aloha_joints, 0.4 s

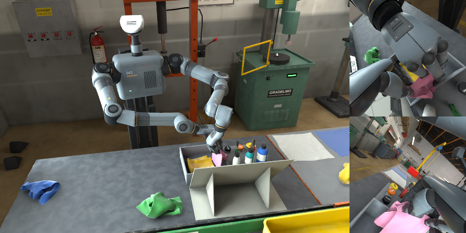R joints 63 11 -78 81 58 -20 5, 499 300 976, 8 43 -90, 16 89 44, 0, tips 15 35 124, 24 52 125, 6 51 126, -14 43 56. L joints 51 59 -51 90 86 -84 -64, 585 285 975, 8 43 -90, 16 89 43, 0, tips 16 -36 125, 24 -52 125, 6 -52 126, -14 -43 56. Torso joints 738. Base. Camera 1518 -219 1782, -83 24 -50, 30 95 -4
[0.894, 1.030, -0.887, 1.576, 1.494, -1.474, -1.112, 0.00, 0.016, -0.036, 0.125, 0.024, -0.052, 0.125, 0.006, -0.052, 0.126, -0.014, -0.043, 0.056, 1.107, 0.195, -1.354, 1.409, 1.020, -0.343, 0.094, 0.00, 0.015, 0.035, 0.124, 0.024, 0.052, 0.125, 0.006, 0.051, 0.126, -0.014, 0.043, 0.056, 0.738, 0.000, 0.000, 0.000]

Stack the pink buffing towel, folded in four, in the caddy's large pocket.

[0.888, 0.991, -0.913, 1.595, 1.457, -1.447, -1.063, 0.00, 0.020, -0.070, 0.111, 0.023, -0.036, 0.119, 0.006, -0.038, 0.118, -0.013, -0.042, 0.057, 1.063, 0.260, -1.375, 1.472, 0.984, -0.317, 0.103, 0.00, 0.020, 0.066, 0.111, 0.023, 0.036, 0.118, 0.006, 0.036, 0.117, -0.013, 0.042, 0.057, 0.738, 0.000, 0.000, 0.000]
